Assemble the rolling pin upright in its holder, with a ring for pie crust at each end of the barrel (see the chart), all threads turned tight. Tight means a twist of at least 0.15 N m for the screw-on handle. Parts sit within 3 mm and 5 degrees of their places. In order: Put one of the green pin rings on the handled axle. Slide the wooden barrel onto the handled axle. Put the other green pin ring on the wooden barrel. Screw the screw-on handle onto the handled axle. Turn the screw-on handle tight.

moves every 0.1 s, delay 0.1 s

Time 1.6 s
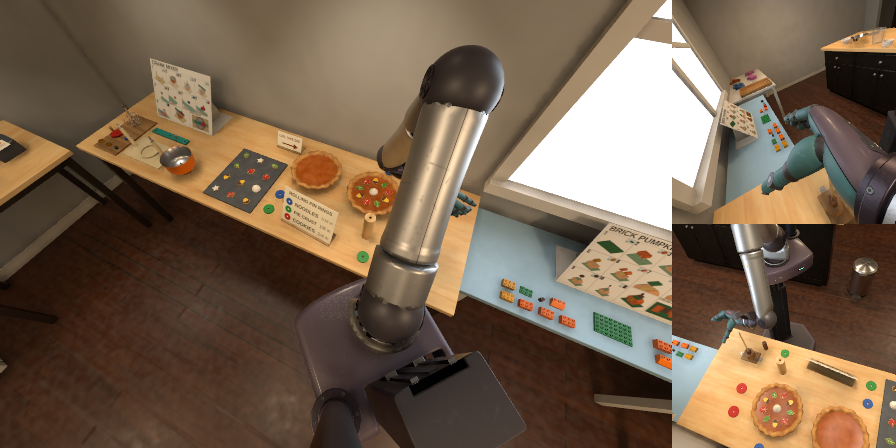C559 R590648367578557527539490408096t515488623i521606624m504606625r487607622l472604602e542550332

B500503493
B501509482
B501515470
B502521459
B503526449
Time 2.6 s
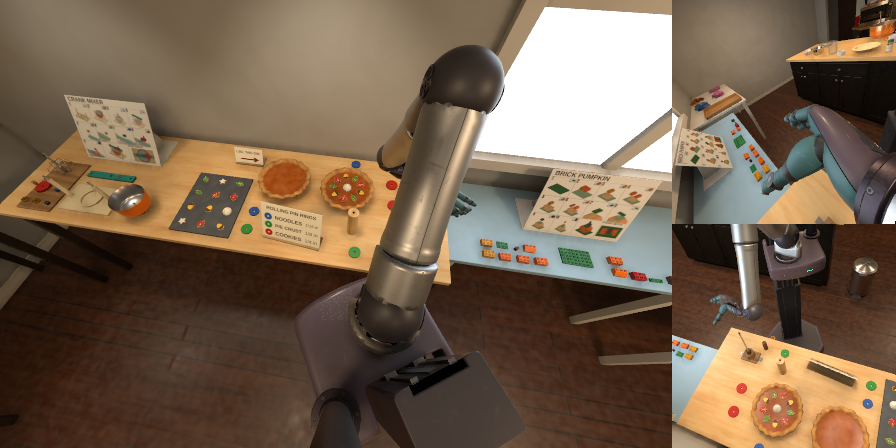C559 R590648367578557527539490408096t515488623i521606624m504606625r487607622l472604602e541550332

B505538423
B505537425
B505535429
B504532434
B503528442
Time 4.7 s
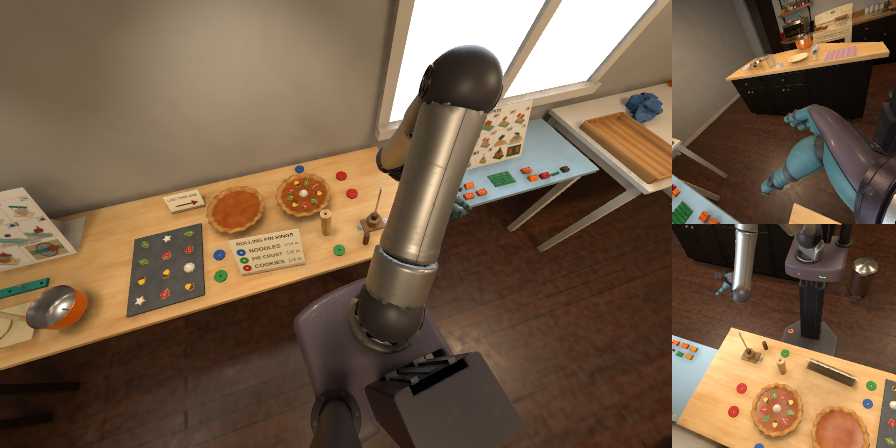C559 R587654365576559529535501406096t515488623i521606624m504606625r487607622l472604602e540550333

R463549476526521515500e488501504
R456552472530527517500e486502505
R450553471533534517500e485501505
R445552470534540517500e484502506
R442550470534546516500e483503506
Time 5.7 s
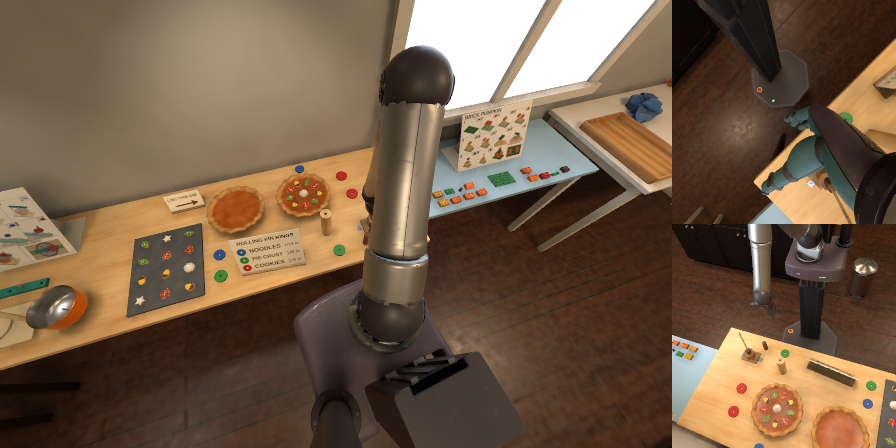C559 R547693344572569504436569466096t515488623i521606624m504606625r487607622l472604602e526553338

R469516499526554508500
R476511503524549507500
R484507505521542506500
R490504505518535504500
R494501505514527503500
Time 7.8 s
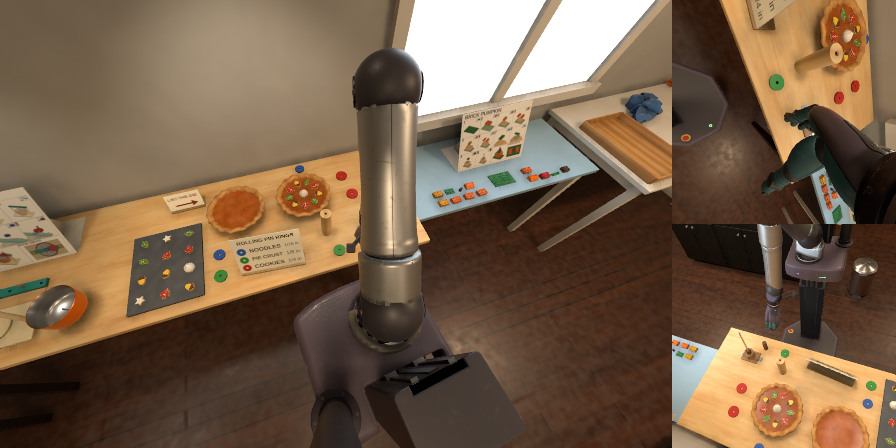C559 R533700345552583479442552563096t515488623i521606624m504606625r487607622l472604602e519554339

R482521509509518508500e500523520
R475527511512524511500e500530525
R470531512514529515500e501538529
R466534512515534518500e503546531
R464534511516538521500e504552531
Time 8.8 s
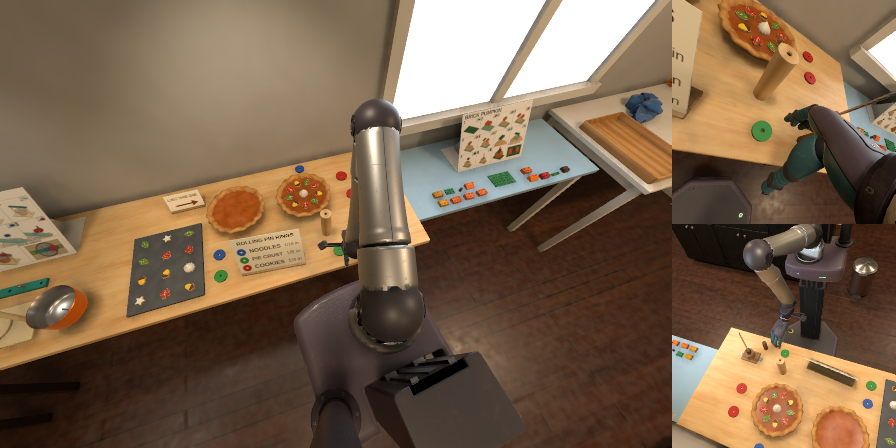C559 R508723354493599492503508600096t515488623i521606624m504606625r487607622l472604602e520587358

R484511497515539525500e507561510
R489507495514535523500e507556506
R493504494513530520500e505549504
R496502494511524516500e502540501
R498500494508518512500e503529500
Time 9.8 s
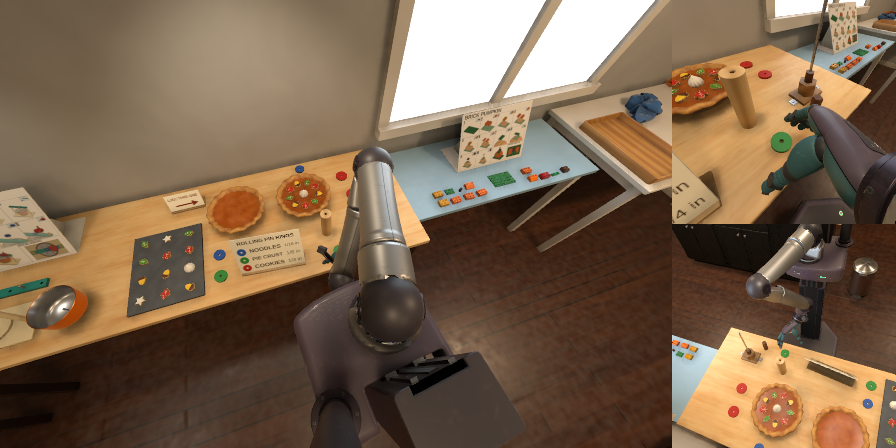C559 R499727353459583537567500574096t515488623i521606624m504606625r487607622l472604602e523619363

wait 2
Rm500499500
Ri498500500m500485500r500492501l500499501
Ri496500500m500453485r500462496l502480507
R500499499500501500500i495500500m501445465r502437471l505448498
Rm502458453r502447450l507438471
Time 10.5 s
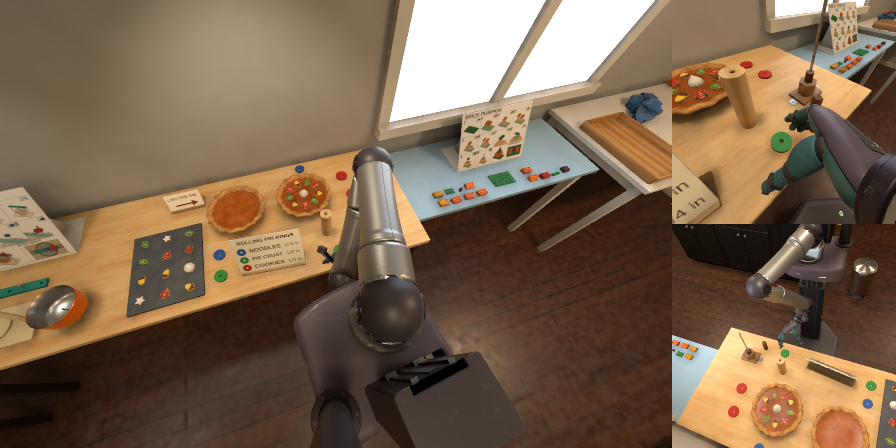C559 R499727353459583537567500574086t515488623i518605624m504572618r487581621l473592608e523619363

Ri498500500m502482464r502474452l505459452
Rm501495483r501495473l502487464
Rm501499495l500499485
Rr500501497l501500498
R501501500t500511501i500489501m500500499r500501498l501501496
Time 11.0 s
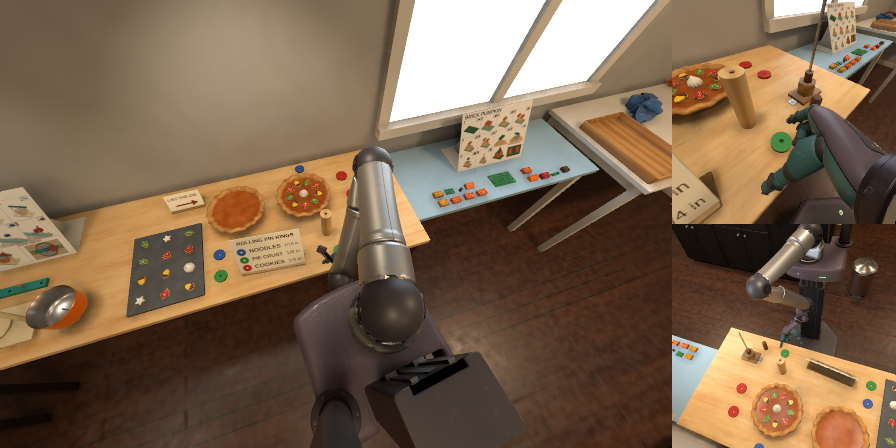C559 R499727353459583538568500574072t515488623i515606624m506544575r490540567l479538563e523619363

R502503502
R503507504t500513501i500487500
R505511507t500510496i499489491l500500499
R506515509t500509494i499493494
R507517511t500506493i500496493
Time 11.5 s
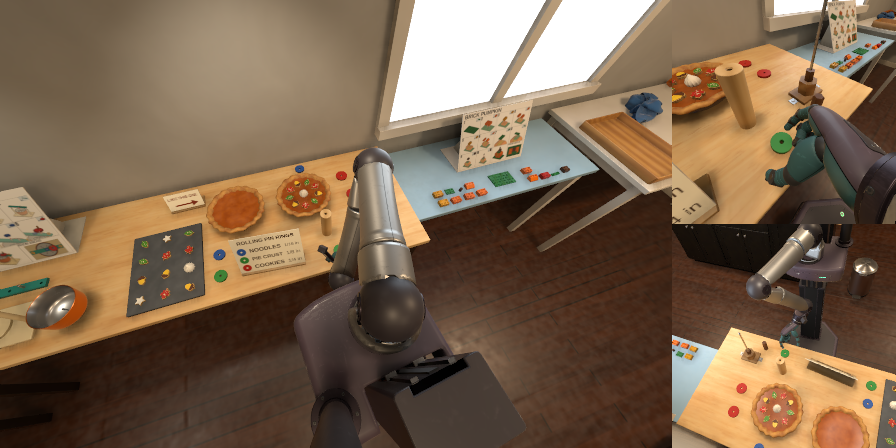C559 R500730356459583538568500574043t515506621i515585619m506544574r490541566l479539560e524620363

R507518512t499502495
R506517512t500501501i501496498
R506516512t500500499i500500499
R505515512t499501498i500501500
R504514511t500500497
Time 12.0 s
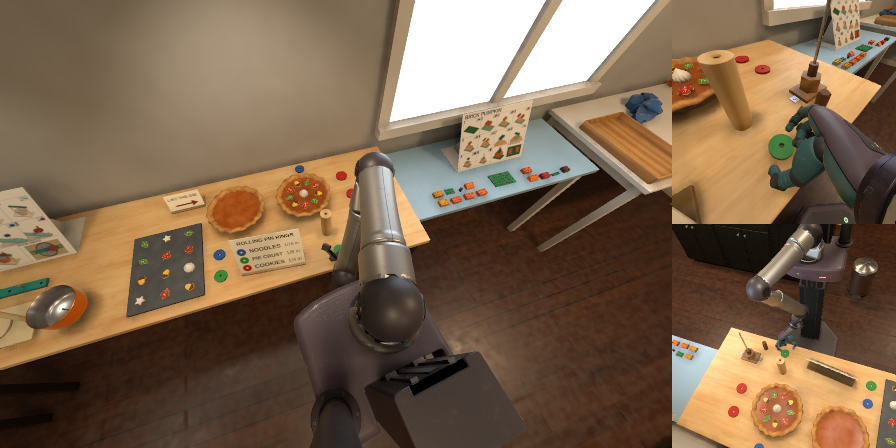C559 R502737360459583538568500574039t515509618i515583616m506544574r490541566l479539560e525623363

R503513508
R502511505
R502510502
R501509501
R501509500
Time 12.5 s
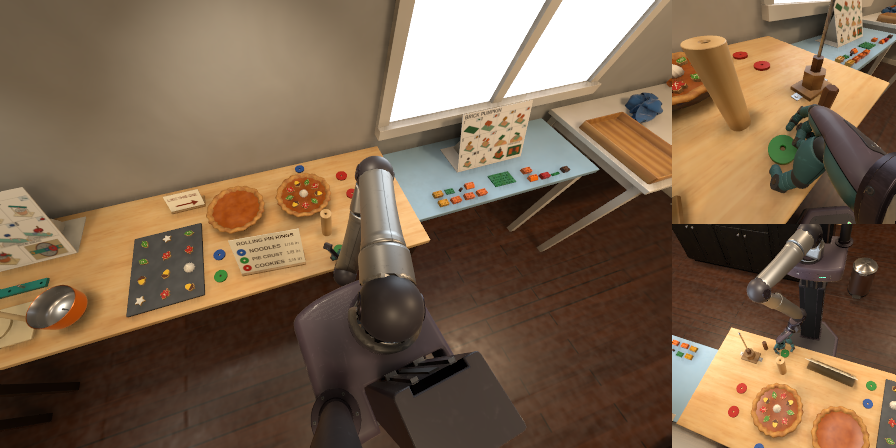C559 R503743363459583538568500574040t515509616i515584616m506544574r490541566l479539560e525627362

R500509500t501510492i501488491
R499510500t501512491
R499509501t500506496i500497498
Rt499499502m500500499r500500499l500500499
Ri500500503m500500497r500500497l500500497
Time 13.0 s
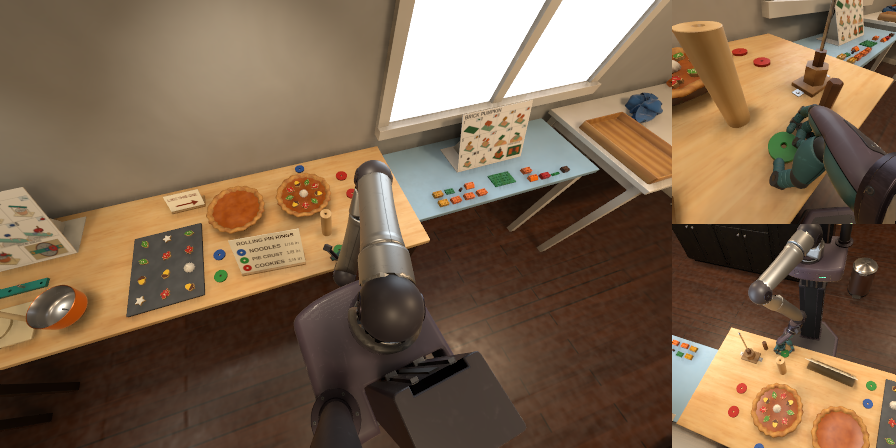C559 R503746364459583538568500574030t516516610i516578611m506544574r490541566l479539560e524630362

R500503499t499501501i500498499l501500497
Rt499502500i500498499m500500497r500500497
Rm500500497r500500497l501501498
Rt498502499i500497499m500500497l500500498
Rm500500497r500500497l500500498
R499501499m500500497l500500498
R500496499
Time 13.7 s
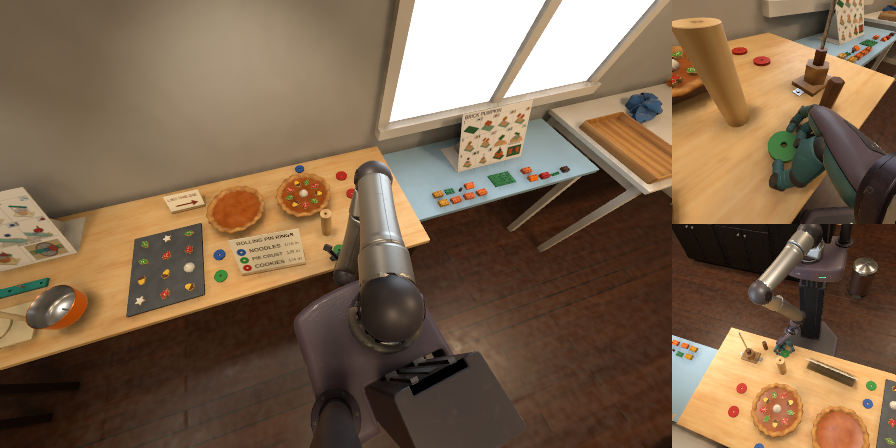C559 R503746364459583538568500574030t516515609i516577610m506544567r490540560l479540554e524630362

R500491499t498503500i500497499m500501497r500501498l500501498
R500484499
R501479499
R502473501t501503499r500501499
R504467502500501500500
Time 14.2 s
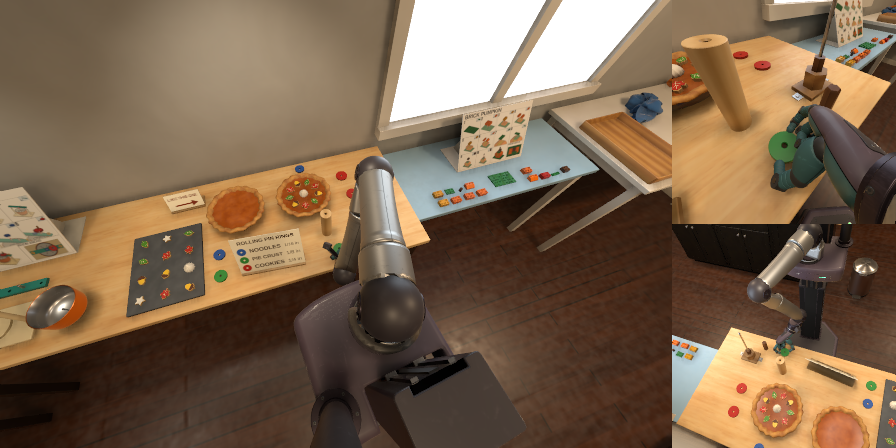C559 R503740364459583538568500574030t514515609i516577609m506545564r490541558l478541552e525624362

R509457506500504500500
R516450510500506500500
R524446513501509500500
R529446516501512500500
R534447517500514500500
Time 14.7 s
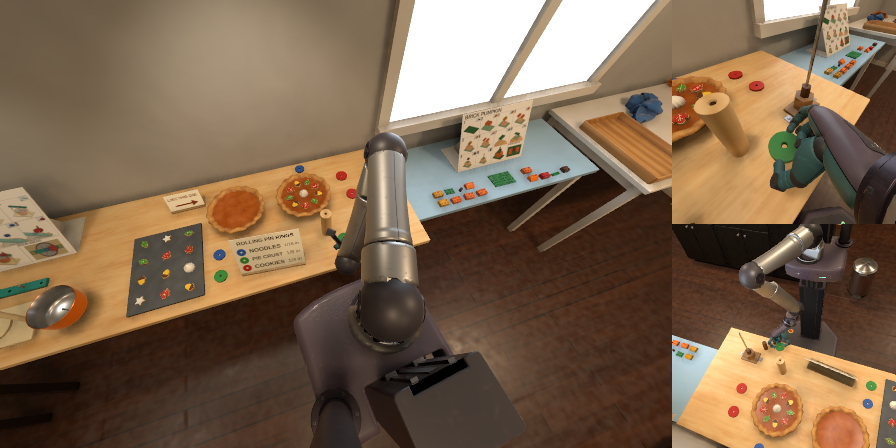C559 R510720369463583542574500567030t515515609i516577609m506545564r490542557l478541552e531603362

R536449517500515500500
R538450516500516500500
R538450515500517500500e523439473
R538449514500517500500
R538449514500516500500
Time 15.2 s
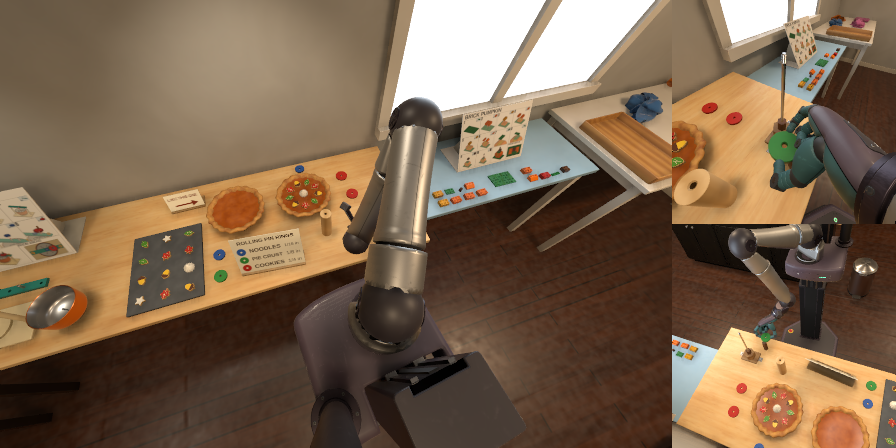C559 R524701375472583548587500550030t515515609i516577609m506545564r490542557l478541552e539582355

R538449514500514500500
R537450516501512500500
R534454517501510500500
R531460517500507500500
R524470516500504500500
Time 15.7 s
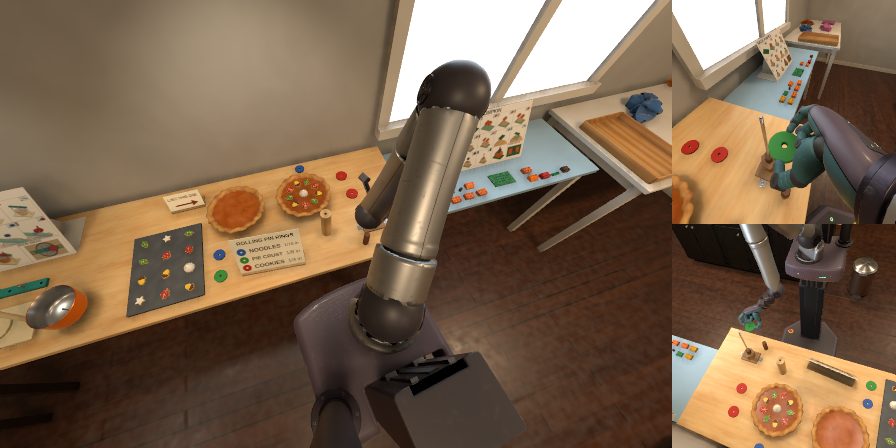C559 R540680384482583553595500533030t515515609i516577609m506545564r490542557l478541552e544554336

R518479512
R510488507
R505494503
hold
hold
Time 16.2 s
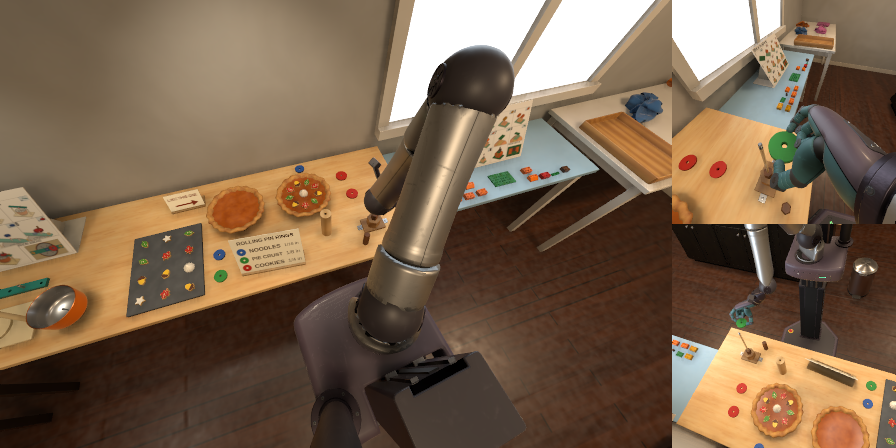C559 R545674387483583553595500531030t515515609i516577609m506545564r490542557l478541552e544549331

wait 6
R498500505
R496501511500500501500
R492501521501500501500
R490501526501500502500
R491502524
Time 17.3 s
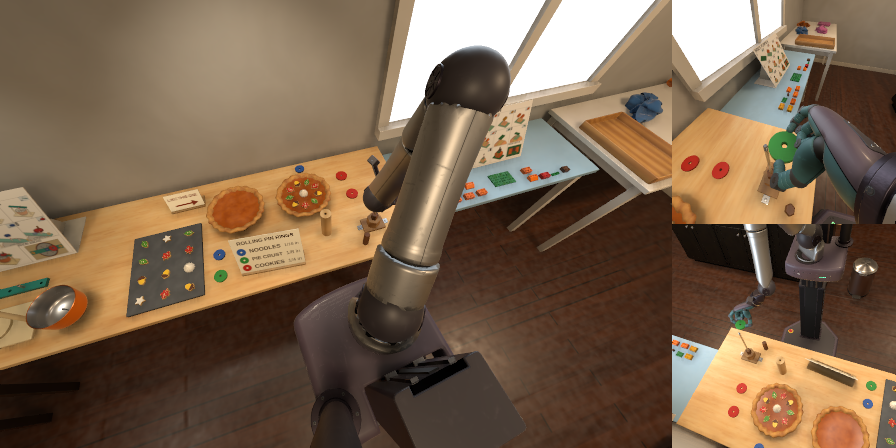C559 R543675391482583553595500531030t515515609i516577609m506545564r490542557l478541552e543550332

R494504517
R497506508
R499508502
R500509500
R500510499
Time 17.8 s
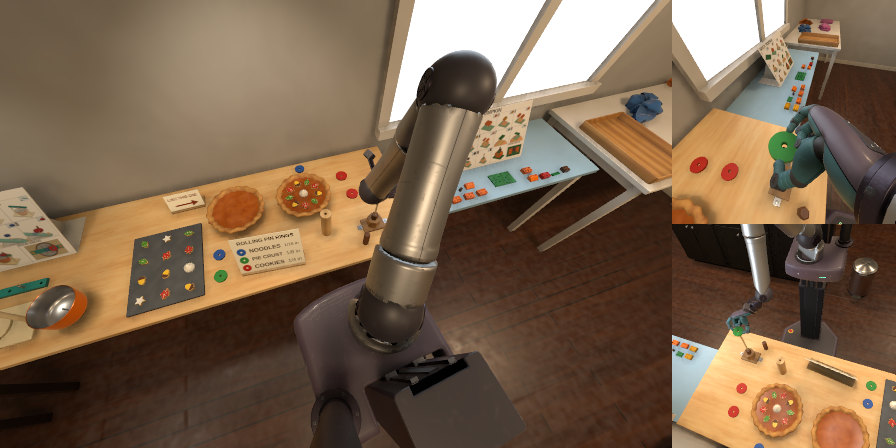C559 R541677397481582554595501531030t515515609i516577609m506545564r490542557l478541552e542553335

R500512499
R500515499e507516513
R500524499
R500533499
R500540499
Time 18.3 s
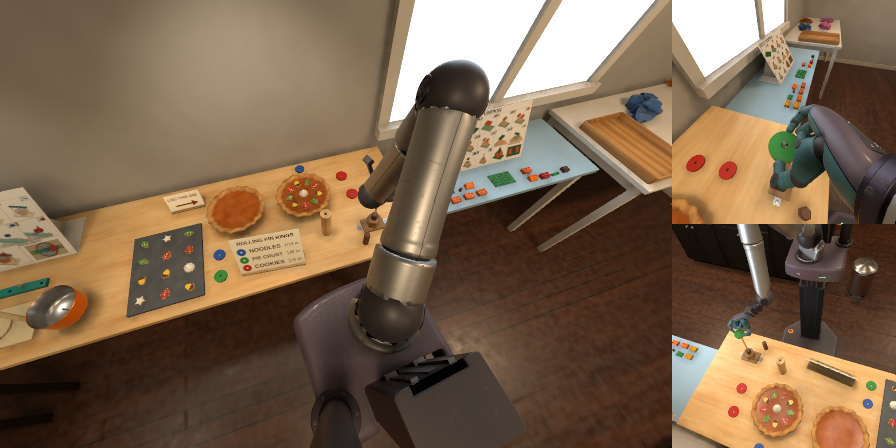C559 R541685398481582554595501531030t515515609i516577609m506545564r490542557l478541552e544562342

R500542499
R500543498
R501543498
R500544498
R500544498
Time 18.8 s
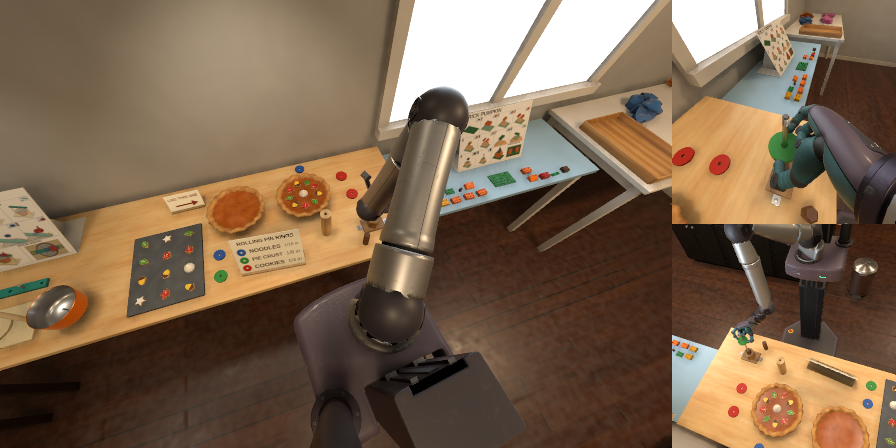C559 R541703397481582554595501531030t515515609i516577609m506545564r490542557l478541552e546579352

R500543499
R500541499
R500535499
R500527498e504530506
R500520498e503522504
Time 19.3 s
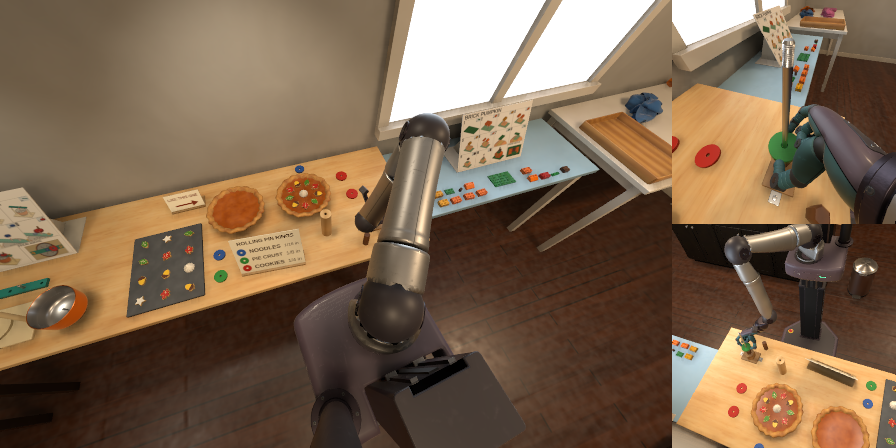C559 R541718397481582554595501531030t515515609i516577609m506545564r490542557l478541552e546593357

R500515498t501502500i500498499
R500509499t500501500i500499500
Rt500499502i500501502
Rt499497505i500503506
Rt499495508i500505509
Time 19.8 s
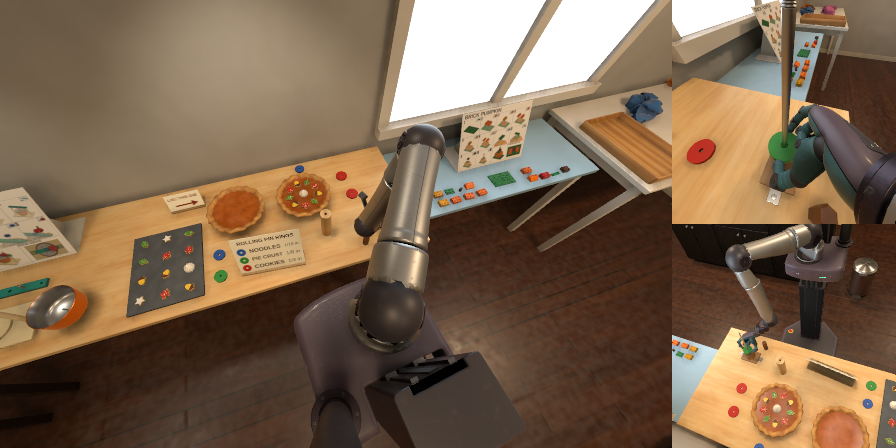C559 R541724397481582554595501531032t515514610i516578611m506545564r490542557l478541552e547599358

Rt500493510i500505509m500499504r500499504l500500502
Rt500495506i499506506m500500506l500499503
Rt500497503m500500506
Rm500500506r500500502
Rt500499500i500501500r500500502l500500502
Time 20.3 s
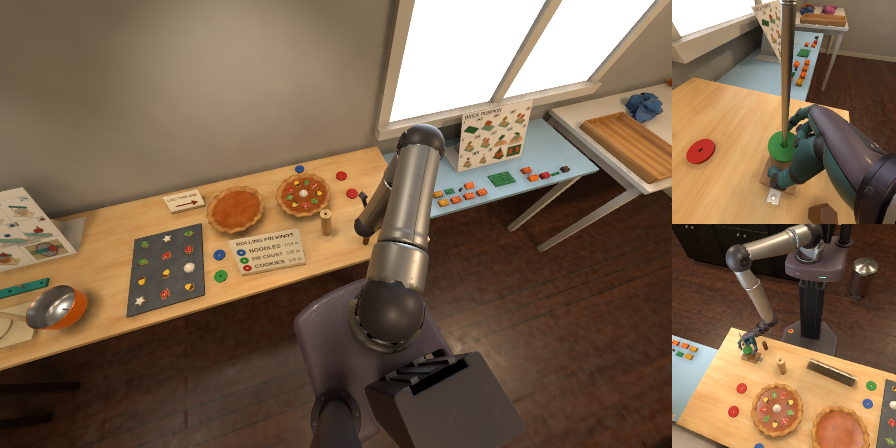C559 R541725397481582554595501531043t515507620i515587621m506544570r490541561l478540555e547599358

hold
Rr500500502
Rr500500502l501500502
hold
Rr500500502
R501497497l500500501
R502492494
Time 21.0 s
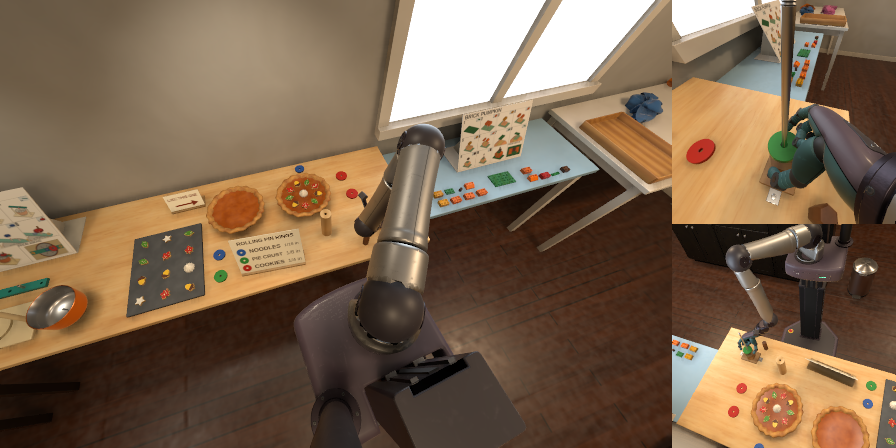C559 R541724397481582554595501531044t515506620i515587621m506544574r490541565l479540559e547599358

R503484489l500499501
R504476482501500500500
R499472474502497501500
R490472464503493502500
R478477458505488503500
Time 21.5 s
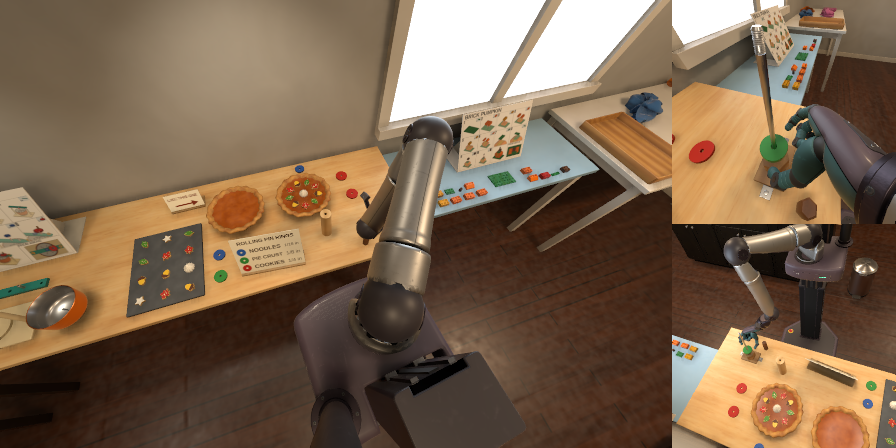C559 R541716389479581554594502534044t515506620i515587621m506544574r490541566l479539560e549591356

R467486459506483504500
R459495465508480504500
R453503473508479504500
R449508481508479505500
R446513489508479505500
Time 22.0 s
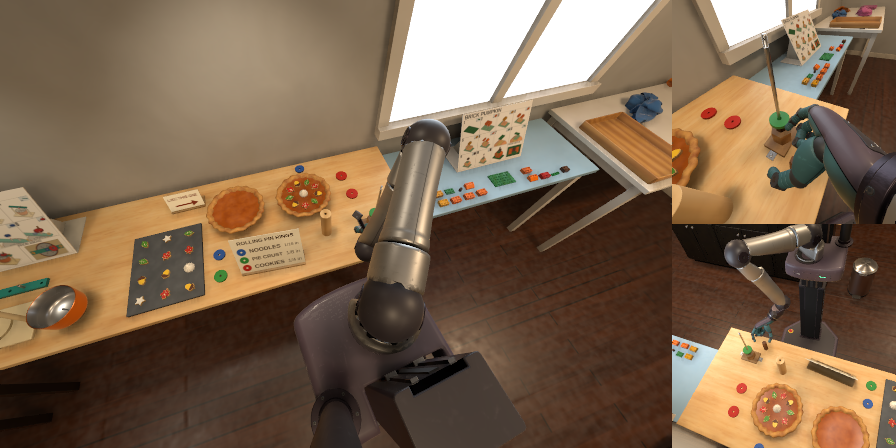C559 R524713376460574554582502558044t515506620i515587621m506544574r490541566l479539560e547598358

R447515495507481504500
R450516499506485503500
R457514500504490502500
R467511500502494502500
R479507500501497501500
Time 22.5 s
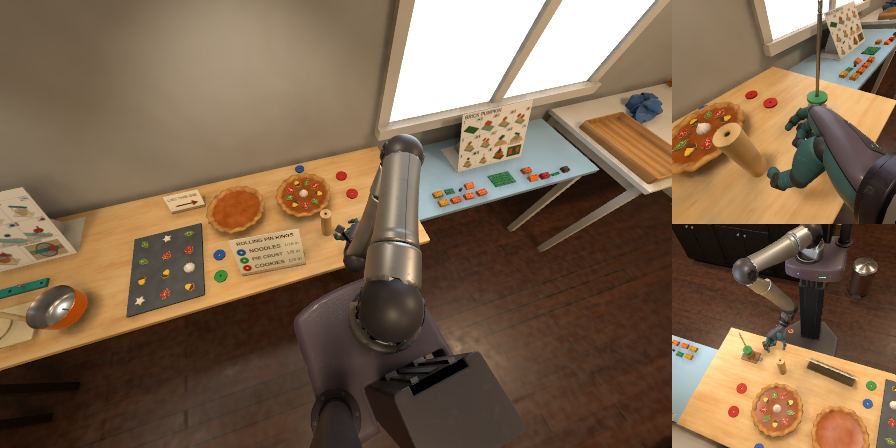C559 R504719375447569550568500573044t515506620i515587621m506544574r490541566l479539560e537610362

hold
R496501499
hold
hold
hold
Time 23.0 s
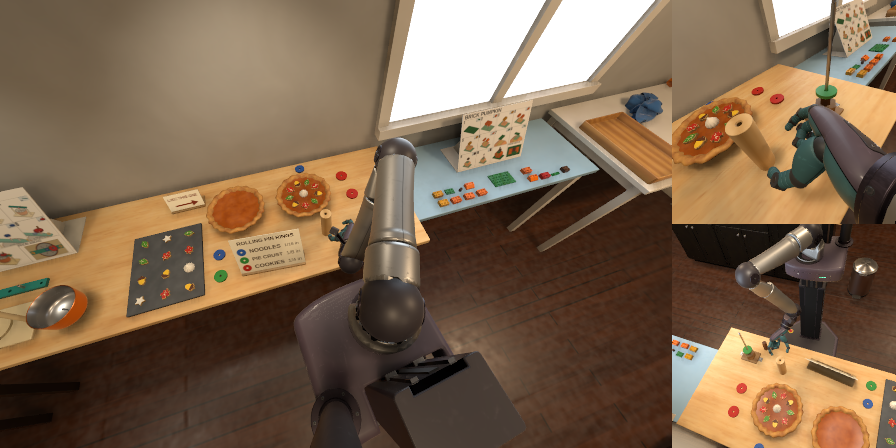C559 R501720375446568549568500574044t515506620i515587621m506544574r490541566l479539560e536611362

hold
Rt500498501i501503501m500500504
Rt501492503i503508503m499505523
Rt501487503i505511504m498528544
Rt500485502i506514502m499551544
Rt502490500i506509500m500555526
Rt500495499i504505499m502534506
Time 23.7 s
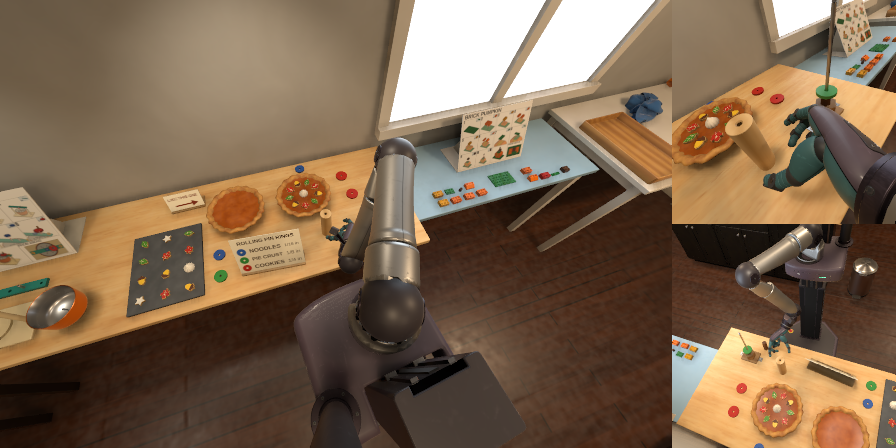C559 R501720375446568549568500574077t516493624i520601625m504568618r490541566l479539560e536611362

Rm502517501
Rm501506500
Rt499499500
Rm500501500
hold
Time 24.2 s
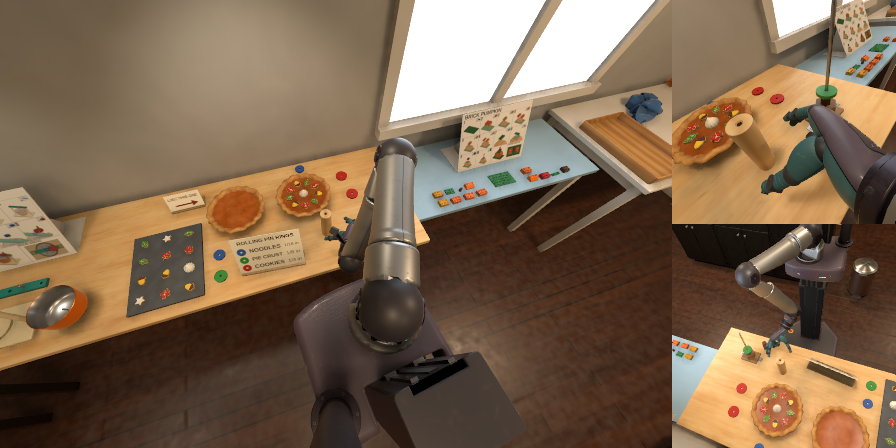C559 R501720375446568549568500574096t515487623i524606624m506606625r490541566l479539560e536611362

hold
R499500501t500506502i500492502m500494500
R498502502t500512502i500484502m500488500
R496504504i500485501m500488500
R494506506t500511500i500490500m500488500
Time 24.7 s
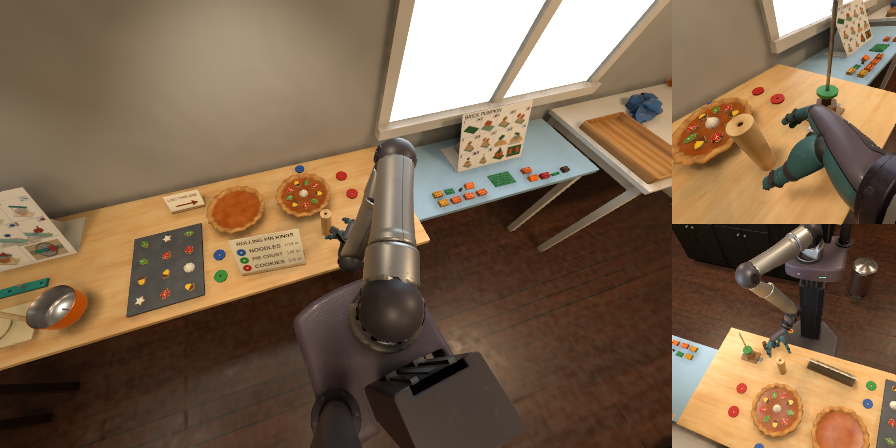C559 R500721376446568549568500574081t515498625i523591626m506596625r490541566l479539560e535612362

R492507508t500509499i500491499m500488500
R491509510t500508500i500497500m500489500
R491510510t500504500i500496500m500495500
R491510509t500504500i500498500m500497500
R490509508
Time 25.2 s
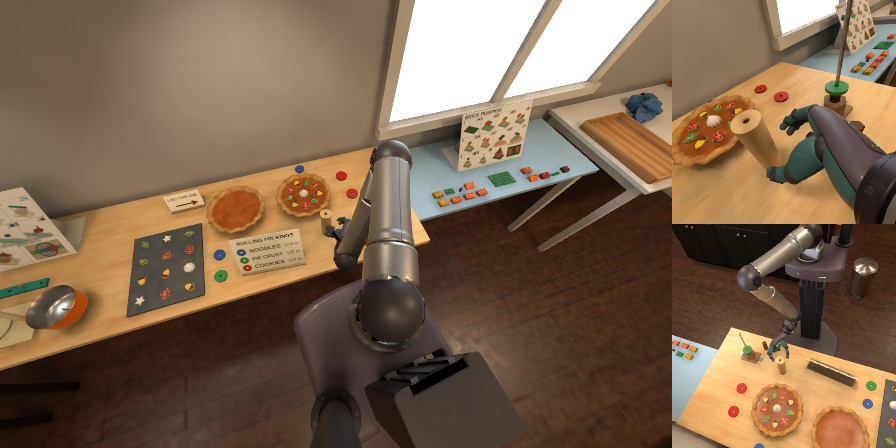C559 R497724380446568549568500574061t515508625i523584626m506583625r490541566l479539560e534614362

R490508508t500503500
R491507508t500504500i500497500m500497500
R493506507t500499500i501500500m500499500
R494505505t500501500m500501500
R495505504i500501500
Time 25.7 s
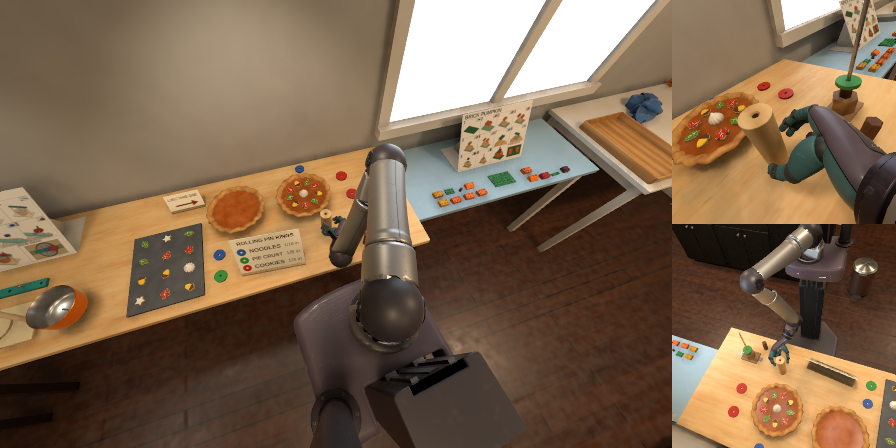C559 R493727383446568549568500574055t515511625i524582626m506581626r490541566l479539560e531616363

R495504504t500501500m500501500
R495504504t500504500i500495500m500495500
R496503504t500504500i500495500
R497503503t500505500i500495500m500495500
R498502501t500504500i500495500m500495500
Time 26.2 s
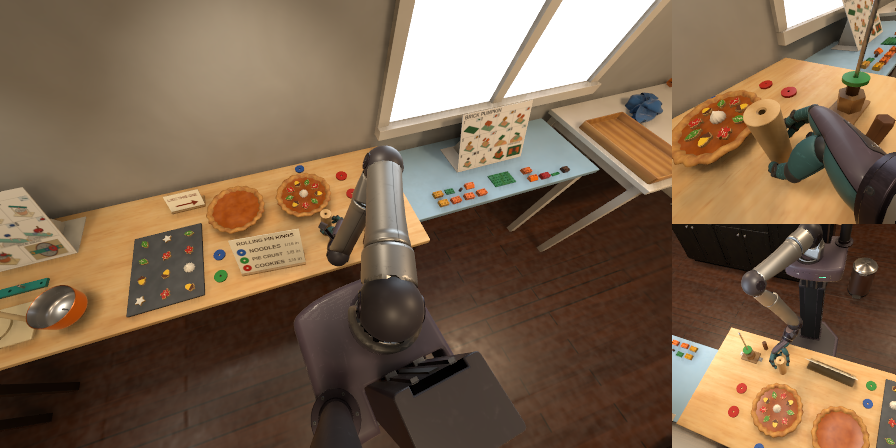C559 R491729385446568549568500574048t515515625i524578626m506578626r490541566l479539560e529618363

R499501500t500504500i500495500m500495500
Rt500504500i500494500m500495500
Rt500499500i500499500m500498500
Rt500510498i499495499m500495498r500500499l500500499
Rt501522495i499490498m500491497r500500497l501500497
Rt502530492i498486497m500487496
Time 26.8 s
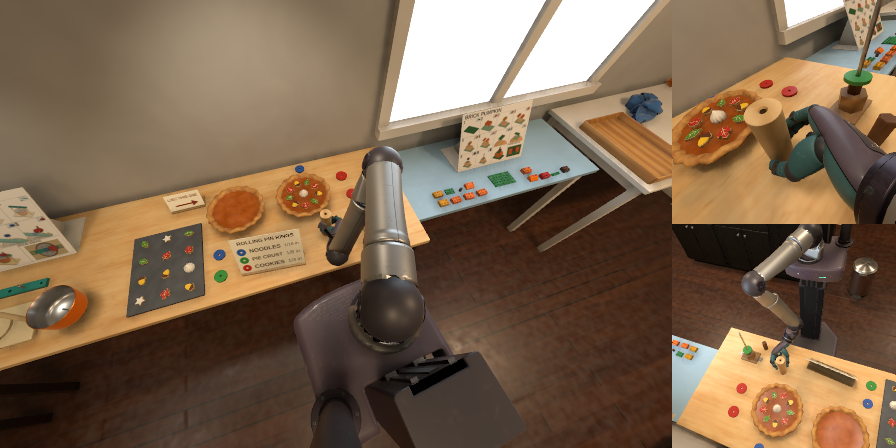C559 R490730385446568549568500574039t515519624i524573625m506573625r490541565l479539558e529619363

Rm500487496r500500497l501501497
Rt503529492i498484496m500485495r500500497l501501497
hold
R501496499r499500497l500500498
R501489499
R502477499r500501497l500500498
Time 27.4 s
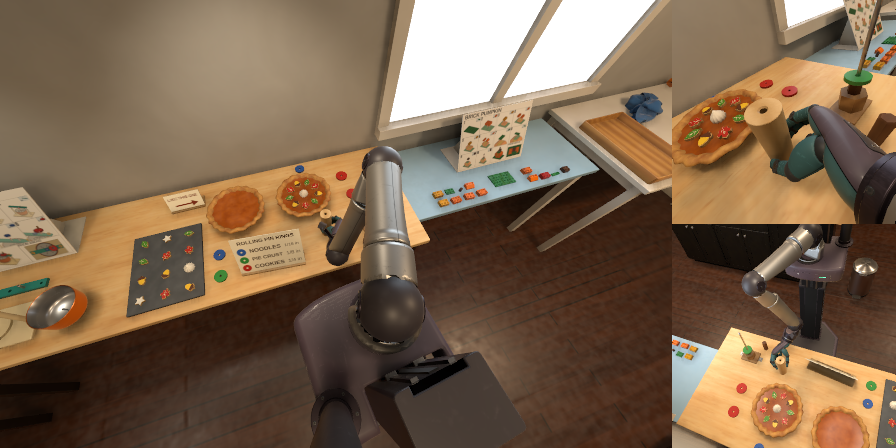C559 R490730385446568549568500574038t515520624i524573625m507572625r490541560l479540554e529618363

R505464499
R512453498500502500500e516457496
R521445497500503500500m499487496r499501498l500501499
R531442496500505500500
R539443495501506500500
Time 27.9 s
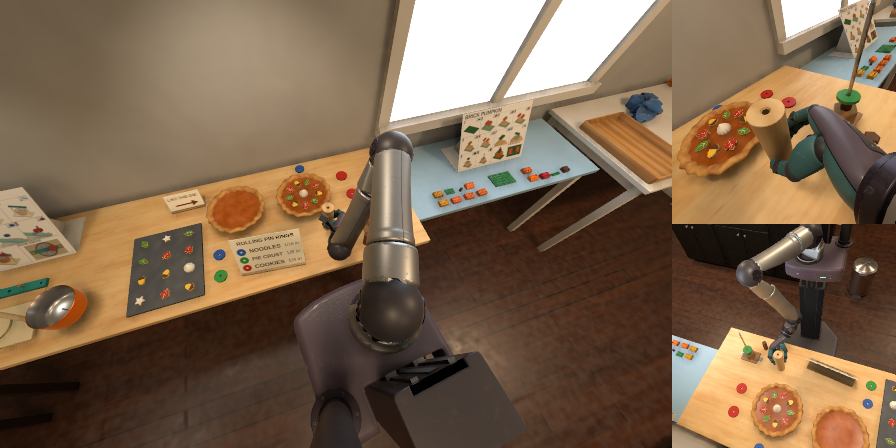C559 R494715385447568550569500573037t515520624i524572625m507571625r490542557l479540552e534604362

R545446494501508500500
R549450493500509500500t504529492r500501499l500501499
R551452494500509500500
R553453493500509500500
R553453494500509500500
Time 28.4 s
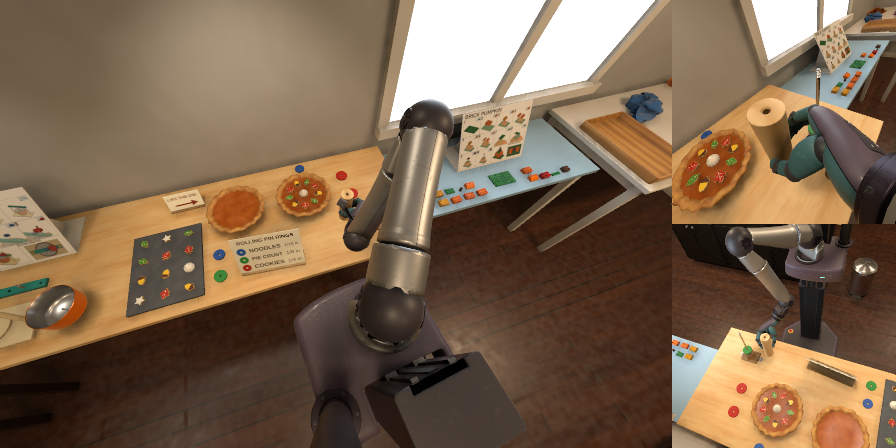C559 R514691383454568556577500564037t515519624i524572625m506571625r490543556l478542551e548575350

R553453493500510500500
R552452494500509500500
R551451494501508500500
R549452495501506500500
R546456495500505500500
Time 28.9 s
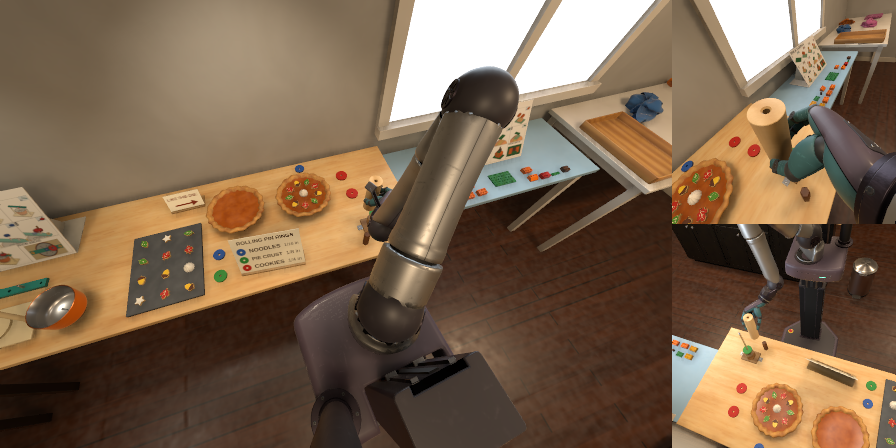C559 R536672382461568562584500554037t515519624i524572625m506571625r490543555l478542551e554552329

R539463496
R529472496500502500500
R519481497
hold
hold
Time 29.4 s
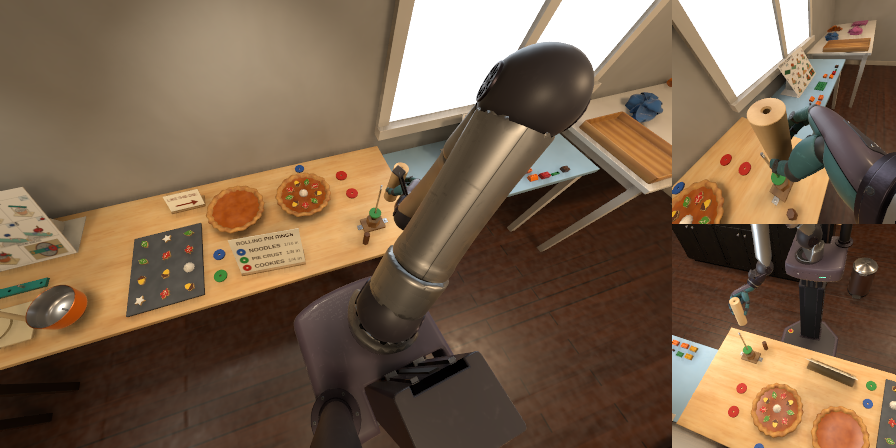C559 R549659381463568563586500550037t515519624i524572625m506571625r490543555l478542551e553541315

hold
hold
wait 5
R497499505
R493499513499500499500
R486499524497500498500
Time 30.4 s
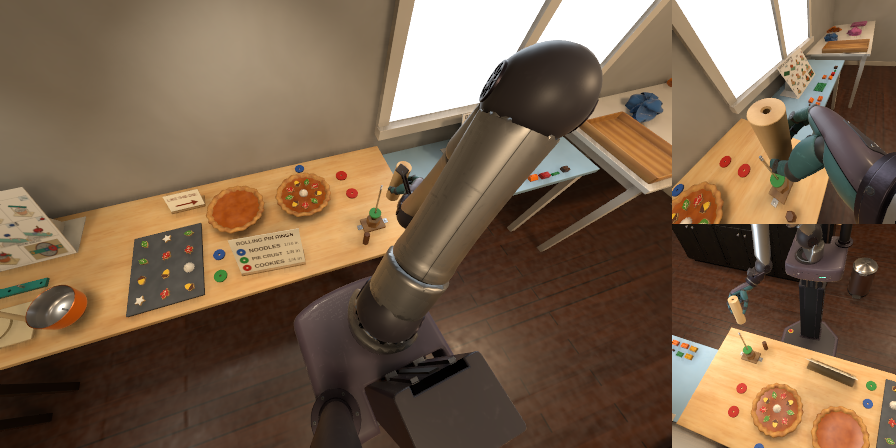C559 R550658381463568563586500550037t515519624i524572625m506571625r490543555l478542551e552541313

R481498532496500498500
R480498533496500498500
R483499528
R489503517498500499500
R495506508
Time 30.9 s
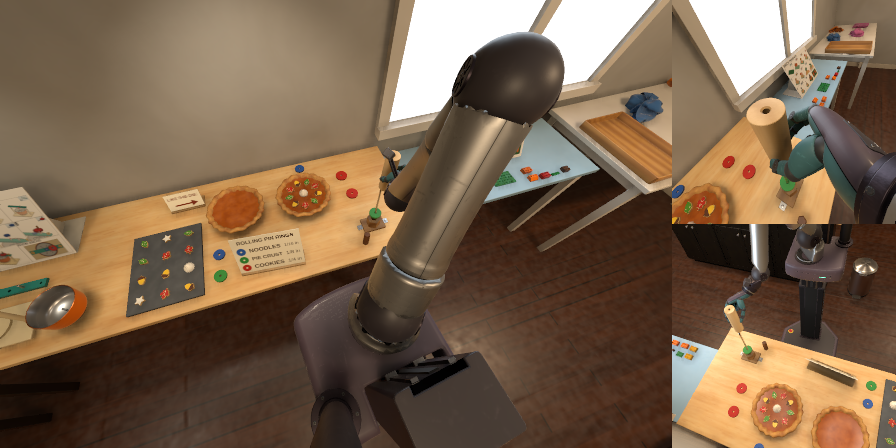C559 R543658393465572560586500550037t515519624i524572625m506571625r490543555l478542551e545541318

R499508502
R501509500
R500511499
R500514498
R500521498
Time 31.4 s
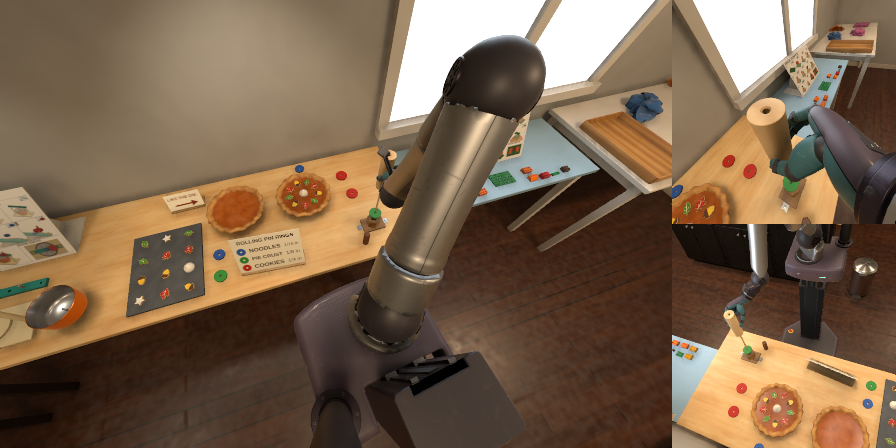C559 R542663395465573559586500550037t515519624i524572625m506571625r490543555l478542551e546545324

R500529498
R500535499e517532532
R500539499
R500540499
R501541498
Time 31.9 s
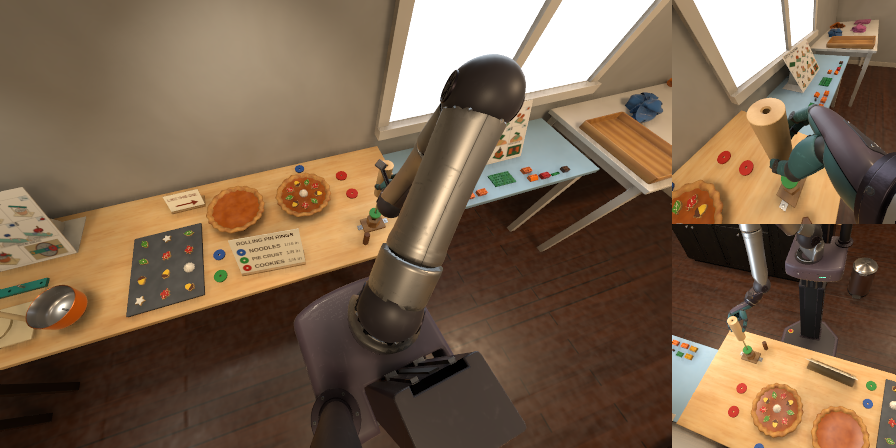C559 R542676395465573559586500550037t515519624i524572625m506571625r490543555l478542551e552558336

R500541498
R500541498
R500541499
R500540499
R500535498
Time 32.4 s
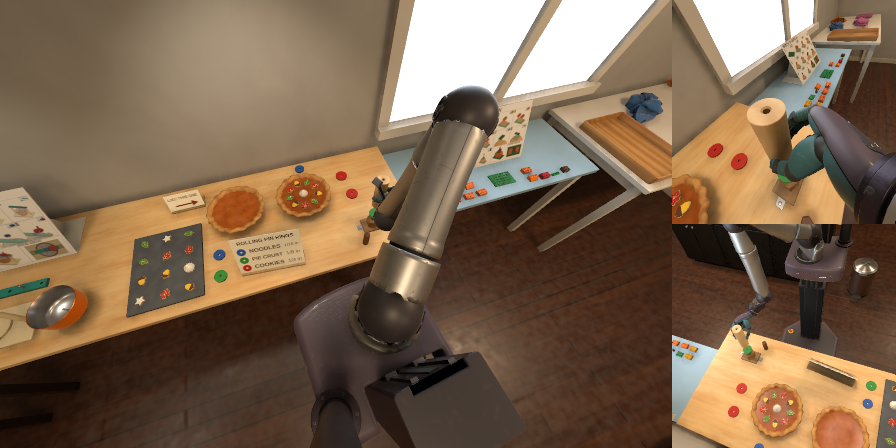C559 R542694395465573559586500550037t515519624i524572625m506571625r490543555l478542551e555575347

R499529498
R500522498
R500517499t502523495i499489498m500491498
R500510499t500508499i500496499m500497499
Rt500499500i500501500m500501500
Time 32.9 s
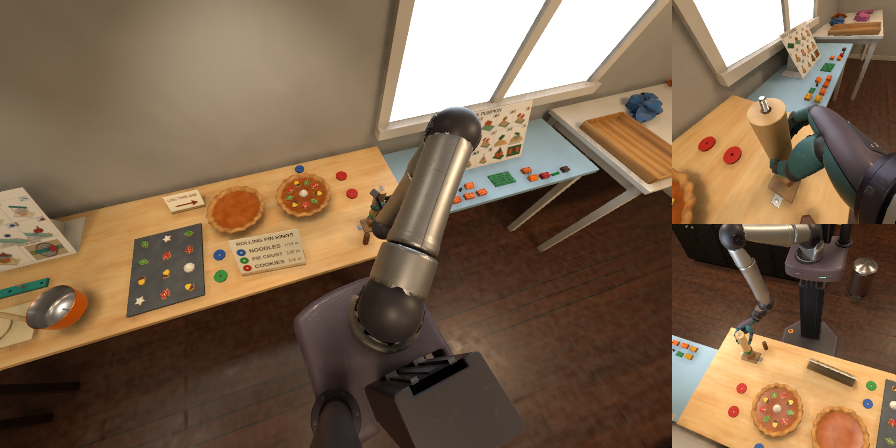C559 R542705395465573559586500550038t515519624i524573625m506572625r490543555l478542551e556585351

Rt500497500i500503500m500503500
Rt501495500i500505500m500505500
Rt500488500i500513500m500514500r500498504l500499504
Rt500491500i500510500m500511500r500499503l500499503
Rt500495500r500498507l501498506
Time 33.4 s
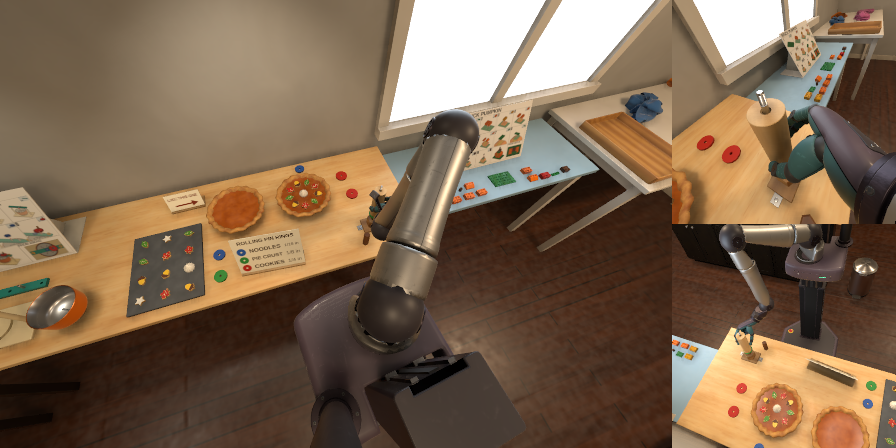C559 R542706395465573559586500550057t515510625i524583626m506582625r490542558l478541553e556585351

Ri500501500r500499504l500500503
Rl500501503
Rr500500502l500500502
Rr500500502
Rr500500502
Rr500500502l501500501
